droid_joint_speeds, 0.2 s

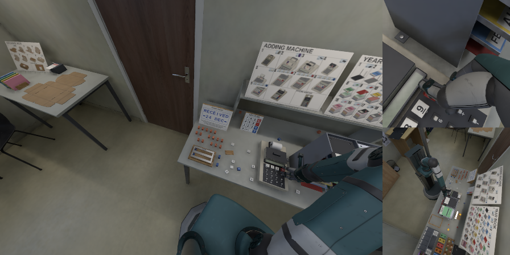R joints 14 44 118 4 65, 522 -73 59, 8 54 -84, 29 -82 -50, 0, tips 54 48 116, 21 48 121, 6 38 105. Torso joints 708. Base. Camera -2 218 851, 46 36 -81, 62 -79 0

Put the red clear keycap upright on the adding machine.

[-0.01, 0.01, 0.01, -0.02, 0.01, 1.00, 0.000, 0.000, 0.000, 0.000, 0.000, 0.000, 0.000, 0.000, 0.000, 0.000, 0.000, 0.000, 0.00]
